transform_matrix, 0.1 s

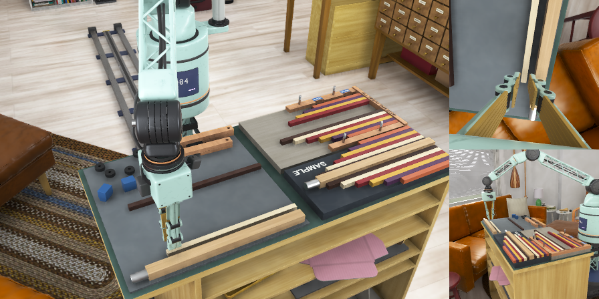R 979 -295 69, 0 0 -100, 100 8 0, 20. Camera 1735 -456 927, -74 29 -61, 37 93 0
matrix: -0.080 0.997 -0.004 0.979 0.997 0.080 0.002 -0.295 0.002 -0.004 -1.000 0.069; gripper: 0.020

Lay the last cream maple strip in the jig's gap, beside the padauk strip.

matrix: -0.080 0.997 -0.001 0.978 0.997 0.080 0.000 -0.295 0.000 -0.001 -1.000 0.065
